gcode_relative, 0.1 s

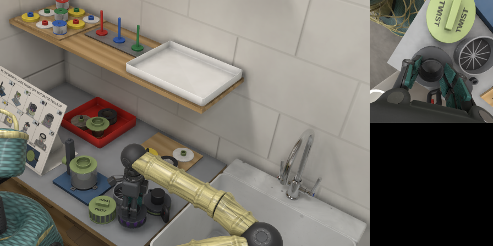R 443 -212 78, 0 -1 -100, 99 14 0, 53. Base. Camera -576 -673 1261, 78 23 -58, 35 -93 10

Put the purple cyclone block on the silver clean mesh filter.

G91 G1 X9.0 Y7.4 Z14.4 A0.0 B0.0 C0.0 S45.6
